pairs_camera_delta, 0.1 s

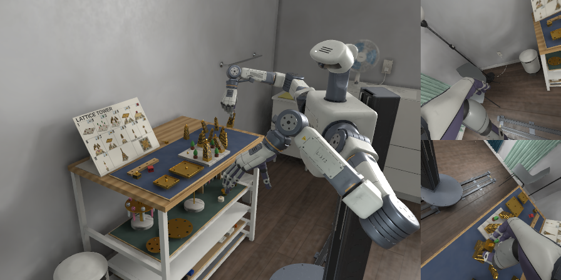R 119 -138 1838, 8 77 63, -30 62 -72, 8, tips 15 31 124, 15 64 126, 7 44 64, -10 41 57, -21 41 52. L 107 130 982, -1 92 40, 100 0 2, 96, tips 15 12 123, 21 -106 124, 4 -106 125, -13 -107 122, -28 -104 102. Base. Camera 806, 1 -92 -40

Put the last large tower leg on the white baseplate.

R: position x=-35 y=-6 z=-24 rotation rx=+0.1 ry=-9.2 rz=-4.0 grip=-8 thumb thumb_x=+1 thumb_y=+17 thumb_z=-5 index index_x=+2 index_y=-15 index_z=-4 middle middle_x=+0 middle_y=+1 middle_z=-2 ring ring_x=+0 ring_y=+0 ring_z=+0 little little_x=+0 little_y=+1 little_z=-1 | L: position x=+0 y=+0 z=+0 rotation rx=+0.1 ry=+0.0 rz=+0.1 | base forward=+0 left=+0 turn_left=+0.0
